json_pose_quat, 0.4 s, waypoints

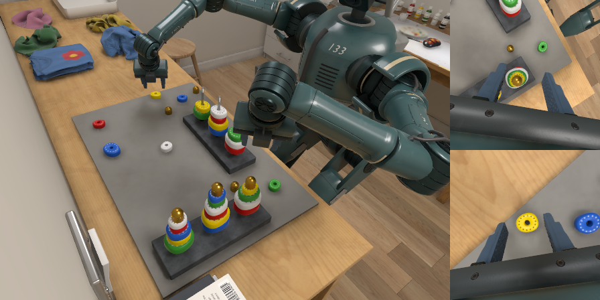R 551 -338 66, -12 -39 -91, -96 29 0, 54. L 438 253 259, -22 -36 -91, -85 53 0, 54. Base. Camera 717 672 700, -31 -65 -69, -93 37 6
{"right": {"position": [0.551, -0.338, 0.066], "rotation": [0.169, 0.584, -0.784, 0.125], "gripper": 0.054}, "left": {"position": [0.438, 0.253, 0.259], "rotation": [0.186, 0.473, -0.855, 0.105], "gripper": 0.054}, "base": [0.000, 0.000, 0.000]}

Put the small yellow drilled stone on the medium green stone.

{"left": {"position": [0.442, 0.297, 0.255], "rotation": [0.189, 0.454, -0.865, 0.095]}}
